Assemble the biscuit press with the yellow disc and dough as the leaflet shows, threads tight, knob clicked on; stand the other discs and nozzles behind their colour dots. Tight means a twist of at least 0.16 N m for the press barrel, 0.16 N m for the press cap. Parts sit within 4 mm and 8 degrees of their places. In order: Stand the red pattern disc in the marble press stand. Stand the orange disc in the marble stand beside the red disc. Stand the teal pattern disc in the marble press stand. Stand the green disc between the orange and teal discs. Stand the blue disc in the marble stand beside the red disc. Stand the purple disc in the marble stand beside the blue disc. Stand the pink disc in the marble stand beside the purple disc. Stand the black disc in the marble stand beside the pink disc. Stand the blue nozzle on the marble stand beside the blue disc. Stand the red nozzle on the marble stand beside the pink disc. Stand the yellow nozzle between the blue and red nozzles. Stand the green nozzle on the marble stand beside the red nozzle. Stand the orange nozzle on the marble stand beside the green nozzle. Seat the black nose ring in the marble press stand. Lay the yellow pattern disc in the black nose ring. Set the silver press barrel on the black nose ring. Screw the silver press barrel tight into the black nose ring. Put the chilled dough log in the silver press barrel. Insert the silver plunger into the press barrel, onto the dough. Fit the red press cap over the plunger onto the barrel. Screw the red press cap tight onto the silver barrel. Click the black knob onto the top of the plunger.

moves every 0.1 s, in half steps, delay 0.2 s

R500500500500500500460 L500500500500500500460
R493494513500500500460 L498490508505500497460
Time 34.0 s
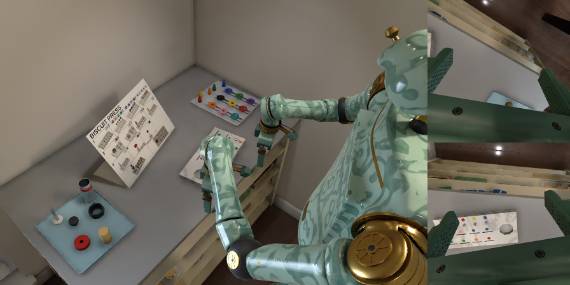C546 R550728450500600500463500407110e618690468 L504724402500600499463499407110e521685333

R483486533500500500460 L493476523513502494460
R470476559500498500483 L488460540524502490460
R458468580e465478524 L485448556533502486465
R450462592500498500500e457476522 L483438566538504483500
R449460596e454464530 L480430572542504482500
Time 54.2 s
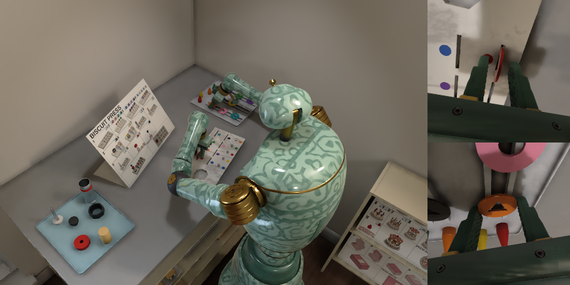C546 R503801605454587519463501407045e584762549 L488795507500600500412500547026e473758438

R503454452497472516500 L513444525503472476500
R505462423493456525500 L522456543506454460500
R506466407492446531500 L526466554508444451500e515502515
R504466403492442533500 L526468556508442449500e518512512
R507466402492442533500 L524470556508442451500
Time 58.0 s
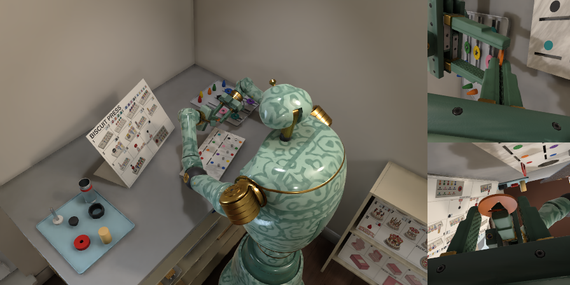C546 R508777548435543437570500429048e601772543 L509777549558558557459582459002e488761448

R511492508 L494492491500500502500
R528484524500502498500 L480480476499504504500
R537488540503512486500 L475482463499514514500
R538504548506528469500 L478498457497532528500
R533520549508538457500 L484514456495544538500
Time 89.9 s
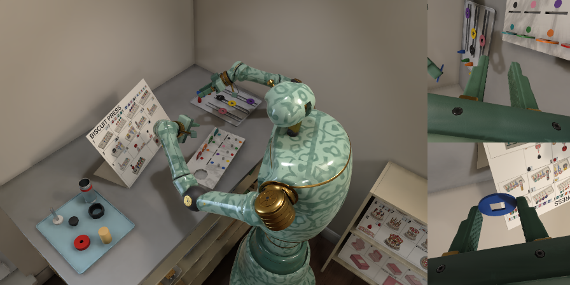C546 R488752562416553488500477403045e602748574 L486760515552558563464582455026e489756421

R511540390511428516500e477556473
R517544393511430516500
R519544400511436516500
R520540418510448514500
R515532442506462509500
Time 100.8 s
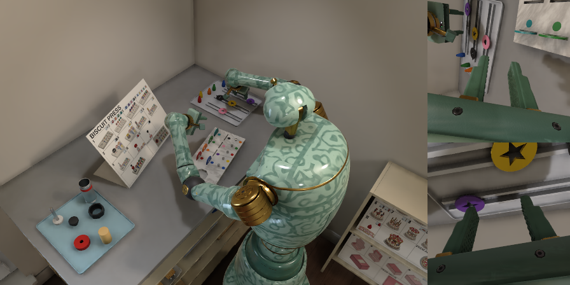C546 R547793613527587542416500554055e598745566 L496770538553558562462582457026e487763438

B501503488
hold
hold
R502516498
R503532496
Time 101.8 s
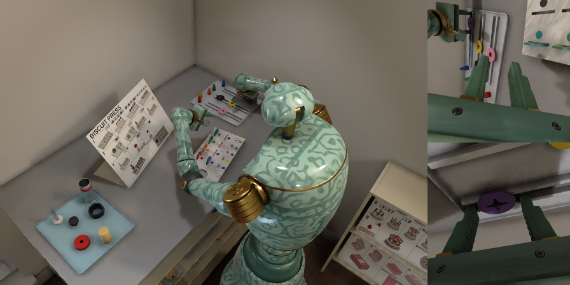C546 R558801613530587540420500560055e607748560 L501770542558558558459582459026e485763444

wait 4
R502496498
hold
hold
hold
L492504470495500507500
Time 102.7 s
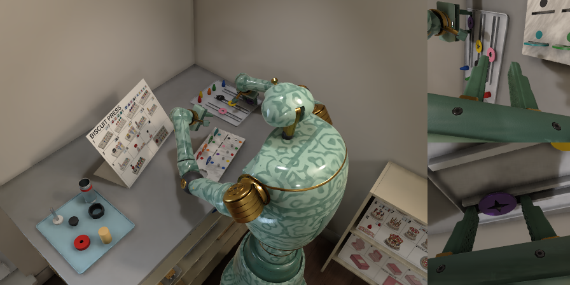C546 R558801613530587540420500560055e607748560 L501770542558558558459582459026e485763444

L479508439488500512500
L467512406480498519500
L461516385475498522500
L458520372471500525500e436496418
L456520371471500525500e438484419
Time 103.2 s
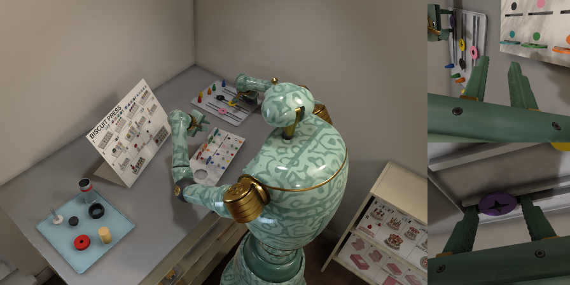C546 R558801613530587540420500560055e607748560 L496772527550569552452572451026e479765436

L454518369470500527500e437474415
L454516367471500525500e440466411
L454516367469500525500e446458412
L454516369469500525500e454454412
L454514369471500525500e462450411
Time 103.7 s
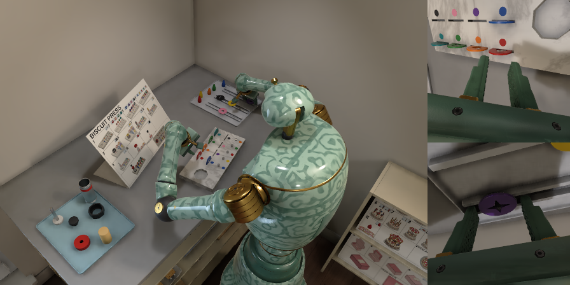C546 R558801613530587540420500560055e607748560 L484777494531589534439546435026e463762413

L452514367470500527500e469450408
L454514369471500525500e476450412
L458512378471498523500e485454418
L464508399476498520500
L477506430483500513500
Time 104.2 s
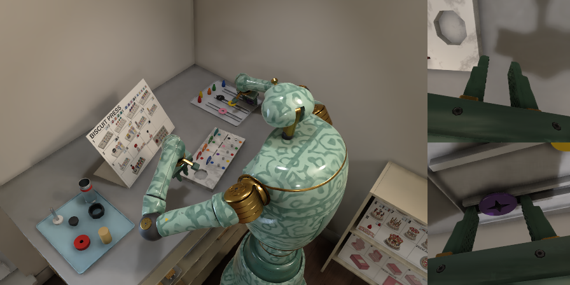C546 R558801613530587540420500560055e607748560 L473780463511599513433517428026e454750390

L489504463491500506500
L497500485
hold
L500498498498500500500
L500500500
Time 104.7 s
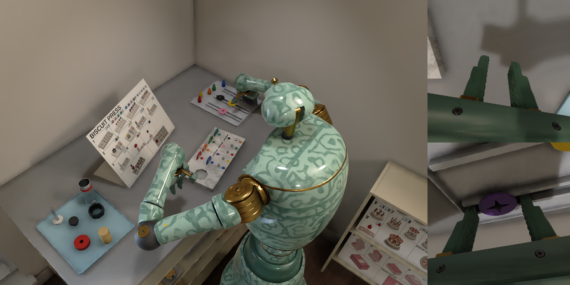C546 R558801613530587540420500560055e607748560 L467782448500600501433501426026e453744378

hold
hold
hold
R500500498500500498486
hold
R500498500500500500500
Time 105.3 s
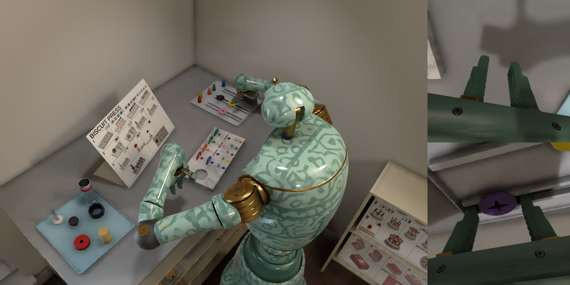C546 R558801613530587540420500560055e607748560 L467782448500600500433500426026e453744379

hold
R496486501502496502500
R485462503502490502500
R456448506505476505500
R419448509510454510500
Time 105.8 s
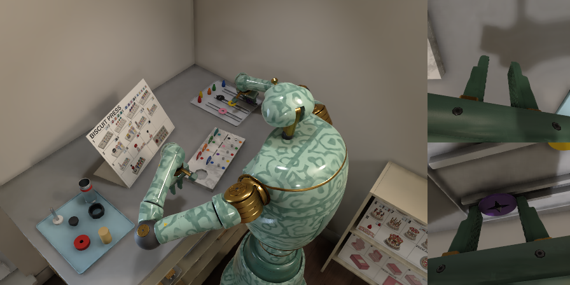C546 R558800613529587540419500559045e607748560 L467782448500600500433500426026e453744379

R393454508513438515500
R389456505515432517500
R394458500515432517500
R400458493515432519500
R405458486515430519500
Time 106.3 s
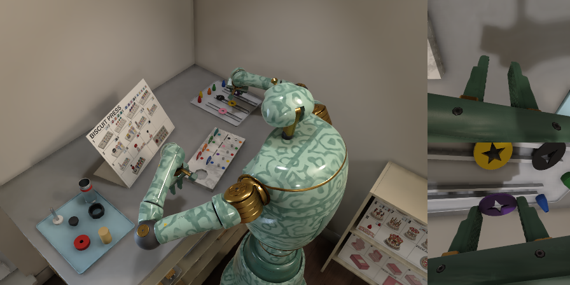C546 R534787615496583555402486514045e605746561 L467782448500600500433500426026e453744379

R413458477515430519500
R424460469515430517500
R432462462515430517500
R439462456515430519500
R449464449513430519500
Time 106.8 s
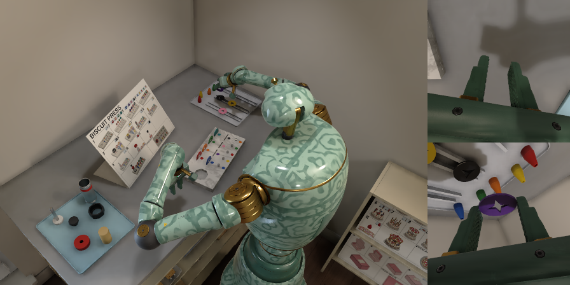C546 R511776609451572548416474452045e607745561 L467782448500600500433500426026e453744379

R458468441513430517500
R468468435513430517500
R478470426513430517500
R487470420513430519500
R496472414513430519500
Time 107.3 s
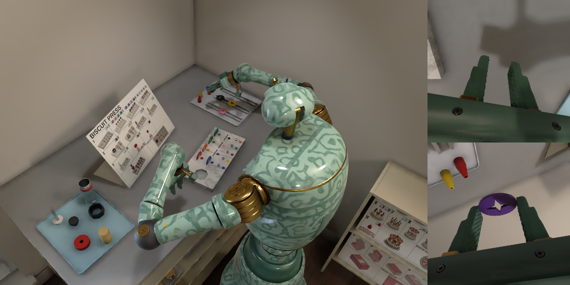C546 R500768596422560519459474413045e611745561 L467782448500600500433500426026e453744379

R506474407513430517500
R515478401513430517500
R524480395513428517500
R531484392513430517500
R540494388513430517500
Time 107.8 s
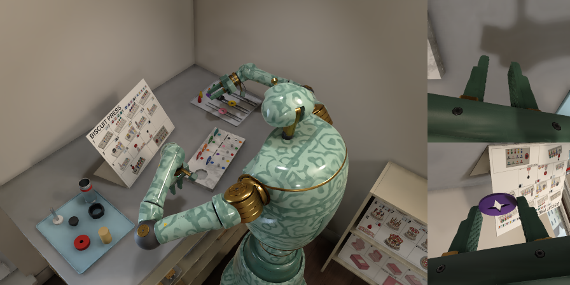C546 R500762573416547473522485404045e612748560 L467782448500600500433500426026e453744379

R539522406510442512500e499516494
R528562438505462507500e500526488
R514582468501480504500
R507574487
R503548496
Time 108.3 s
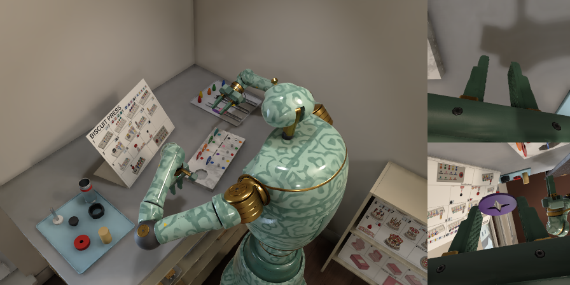C546 R508765550434543438568499427045e611753558 L467782448500600500433500426026e453744379

R502522498
R502506500502500498500
hold
hold
L511496529507502495500
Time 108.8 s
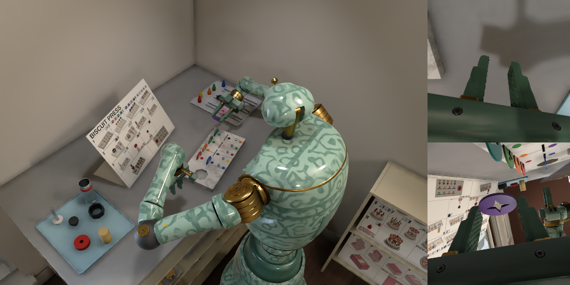C546 R509776548436542436570500429045e611757556 L467782448500600500433500426026e453744379

L523492561512502488500
L535490594520502481500e506536566
L541488614525500476500e513548580
L546486623527500475500e520550587
L547484627529502475500e527548591
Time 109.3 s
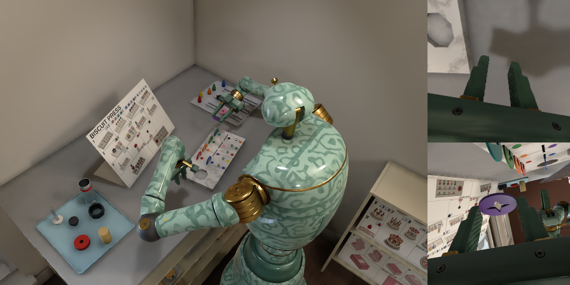C546 R509776548436543436570500429045e611757556 L471780459508599508432511427026e453747387

L548482630529502475500e536548588
L548482630530502473500e544546590
L548480631532502474500e552544589
L546480629532500474500e559540587
R500498498 L547480627530500473500e565532584
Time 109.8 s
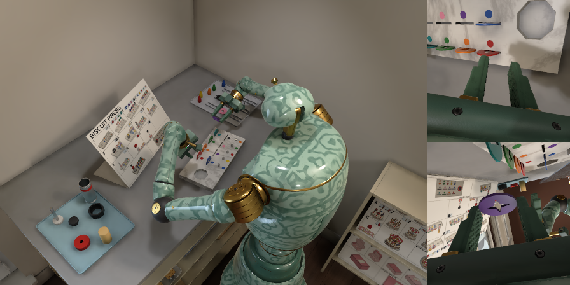C546 R509776548436543436570500429045e611757556 L483777493531590530438543435026e461759411

L547480627529500475500e569522585
L545478625531500475500e568512580
L540480618529500477500e563504573
L533484594524500480500e554496559
L524488566517498487500e537494540
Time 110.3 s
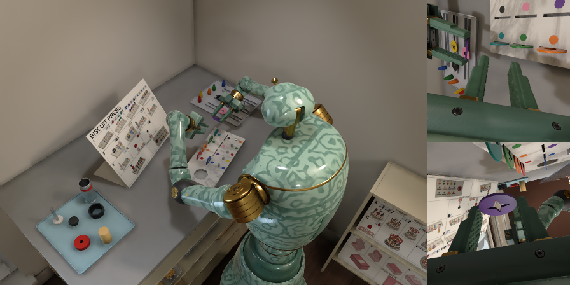C546 R509776548436543436570500429045e611757556 L496771529553567552453574452026e477765434

L514492533509498494500
L504496511
L498498502
hold
L502500500
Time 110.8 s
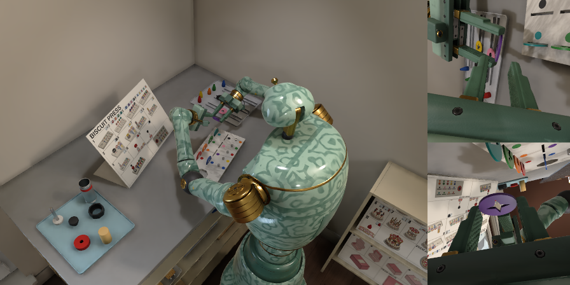C546 R509776548436543436570500429045e611757556 L501770541558558557459582459026e485763444

L511508508
L521516518
L528524526
L530524526500498498500
L526522523
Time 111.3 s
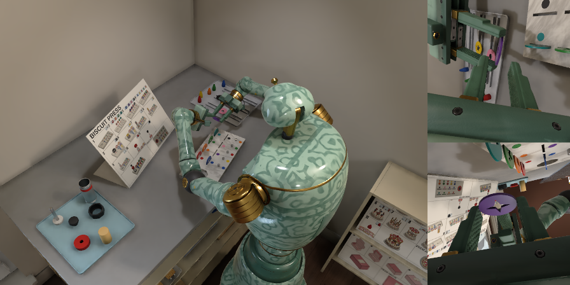C546 R509776548436543436570500429045e611757556 L502771543558558558459582459026e487764445

L521518518
L514510511
hold
hold
hold
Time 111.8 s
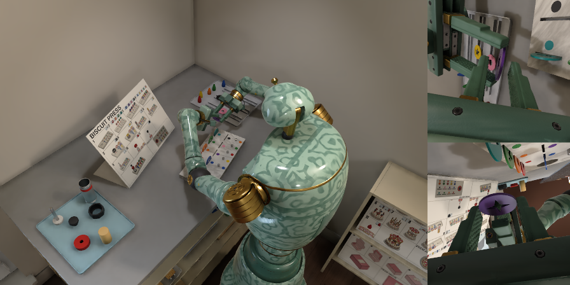C546 R509776548436543436570500429045e611757556 L508777549558557558460582459026e492764448

L500500498500500500474
hold
hold
hold
hold
hold
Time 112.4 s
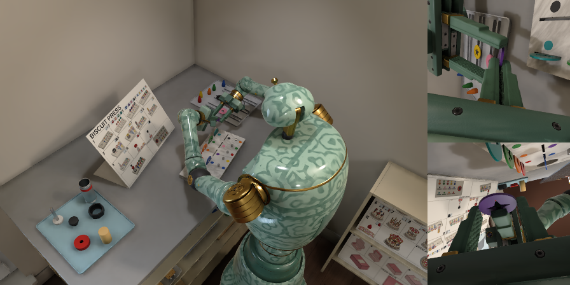C546 R509776548436543436570500429045e611757556 L508777549558557558460582459002e492764448

R500500500500500500515 L500498500
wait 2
R500498498
R510492510500502500500 L494490489500502502500
R528482532501504496500 L479478470501506506500
R533486551501516484500 L479476453499520516500
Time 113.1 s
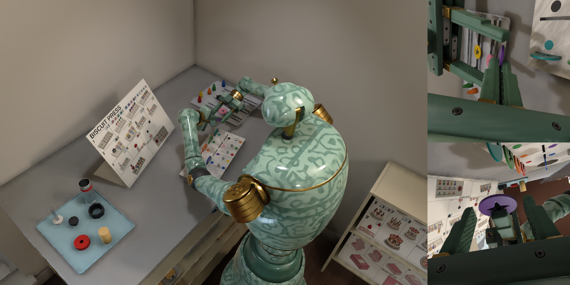C546 R509776548436543436570500429060e611757556 L508777549558557558460582459002e492764448

R521500561501536465500 L492488446494538531500
R509516561503550452500 L504500446492550543500
R505524560504554448500 L506506446493556548500
R503526560504554448500 L507506444493556548500
R503524558504554448500 L506506446491556549500
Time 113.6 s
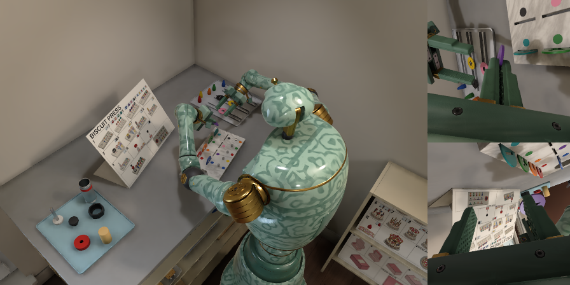C546 R514776561434558452551487415060e617749559 L506773538557570543436570469002e485759447

R505524556504556446500 L504504448491556549500e493466515
R509524557504556446500 L504504448491558549500
R510522555504556446500 L504504448491556547500
R510520553504556446500 L502502449491556547500
R511520551504554446500 L501514453493552546500
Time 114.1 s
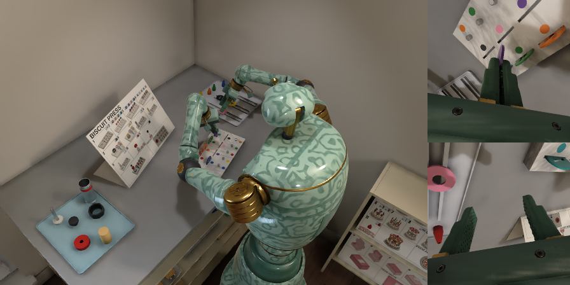C546 R515783576454587483495478402060e609741563 L507775524535593514406534507002e481751450

R511520549504552448500 L499540461492544539500e492490498
R509526538504544456500 L499556473495530526500
R506538522503528472500 L498558487498516512500
R502538509500512488500 L501542496
R504522501 L504520499
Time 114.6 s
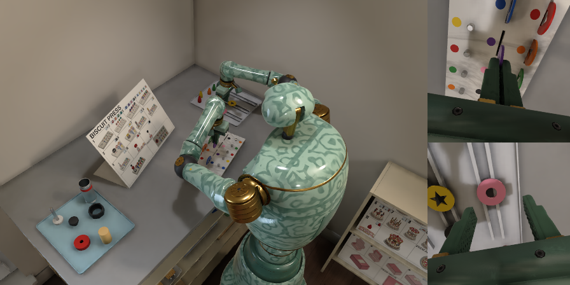C546 R518788589491600499447494415060e588735563 L507781514503600500410503543002e479748449

hold
R500498498
hold
hold
hold
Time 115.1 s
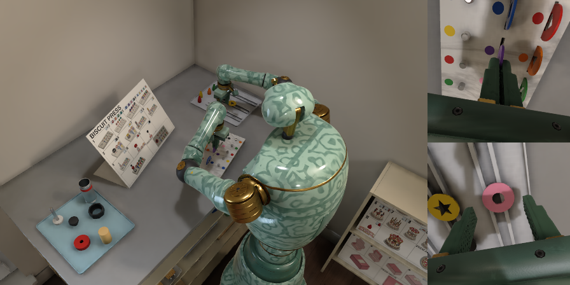C546 R518794591499600500440499420060e585737562 L507788513501600500412501547002e480752449

R500498498500500498492
hold
hold
hold
R500502498 L500502500
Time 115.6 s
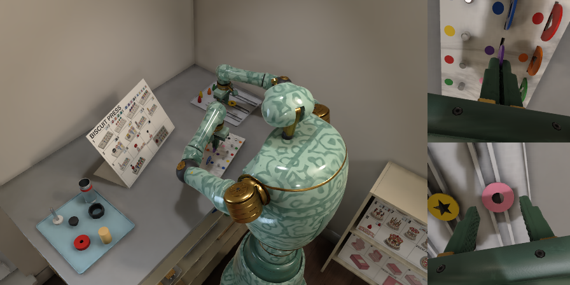C546 R518794591500600500440500420052e584737562 L507788513501600500412501547002e480752448

R502518498 L500510500500498502500
R502532498 L500518502
R502538498 L500518502
R502534498 L500514500
R502520498 L498508500
L498504500
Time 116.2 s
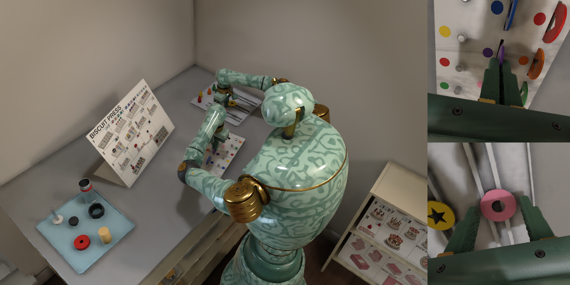C546 R518801591500600500440500420052e584739561 L507792514500600499411500546002e482754448

R500498500 L502502498
L505504497
L502512498
L500518500
L500514500
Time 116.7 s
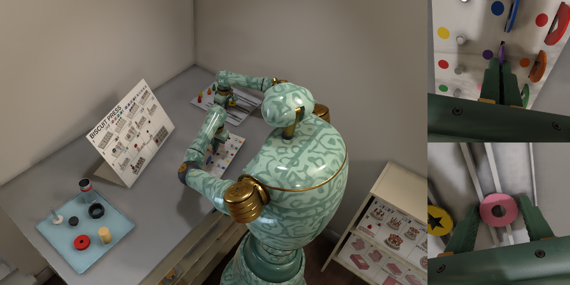C546 R519803591500600500440500420052e584741561 L507793514500600500411500546002e482755448

hold
hold
R500500500500502500489 L500500500500500500524
hold
hold
R500498498 L500500498
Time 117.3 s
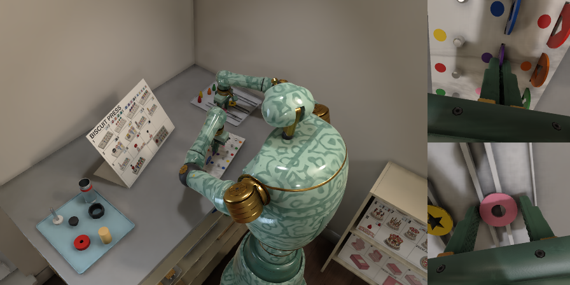C546 R519803591500600500440500420047e584741561 L507795514500600499411500546002e483756448

R500494498 L500494498
R500468498 L500468500500498500500
R499442496502496502500 L499442504501494494500e486466510
R496424481500480510500 L499438518504476478500e489472506
R490426459499460518500 L496450532505456462500e492488500
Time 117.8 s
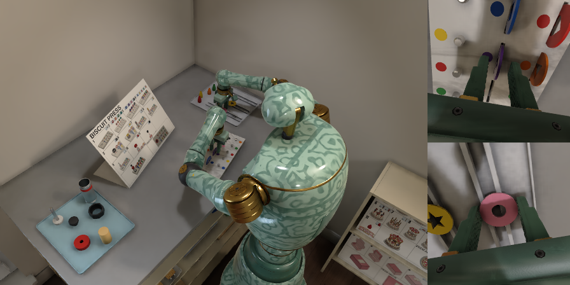C546 R518800591500600500439500421045e584740561 L507793514500600499411500546026e482755448

R485446440497442526500 L494460542507444452500e496502497
R481470429496430532500 L493468546508442449500
R481482421495424536500 L493472548510442449500
R481484419497424536500 L491472547510440449500
R481484417497424536500 L489470549510440449500
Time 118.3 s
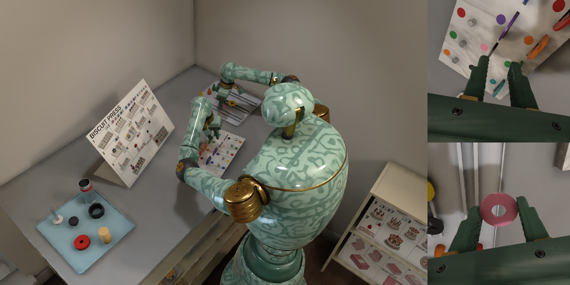C546 R515785580483598496475492404045e595737564 L506781522531595510405530511026e480752448

R481482417497424536500 L487472548510442449500
R483482417495426536500 L487472548509442451500
R487484422496430534500 L485472546509444453500
R490488437497444528500 L487476536507456463500
R493490454498460520500 L489482526505468473500
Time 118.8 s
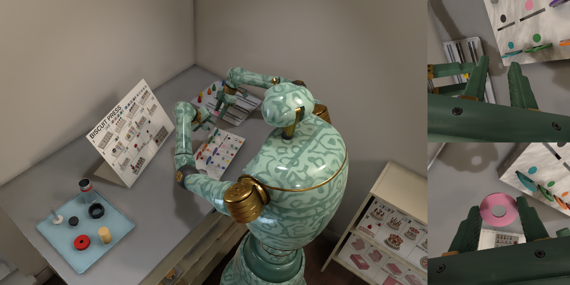C546 R511781558462589474544493411045e602743562 L503773535556572541434569470026e481758445

R497494475498478512500 L495490513503482484500
hold
hold
hold
hold
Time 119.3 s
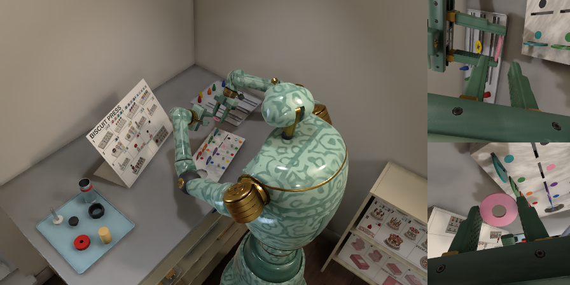C546 R509779548459582460570500429045e602747561 L500770541558558558459582459026e483762443

hold
L502500498
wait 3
L510508510e517506509
L522518521e526506515
L532524526
L529524528
